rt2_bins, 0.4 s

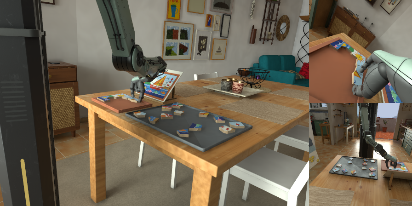R 361 538 38, -5 16 -99, -31 94 17, 31, tips 20 22 148, 19 90 150, 8 53 83, -13 50 73. Base. Camera -23 -691 371, 36 89 -27, 93 -36 5

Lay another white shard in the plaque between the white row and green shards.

0 142 104 146 124 128 138 177 128 127 128 128 129 128 128 127 132 128 127 132 128 128 128
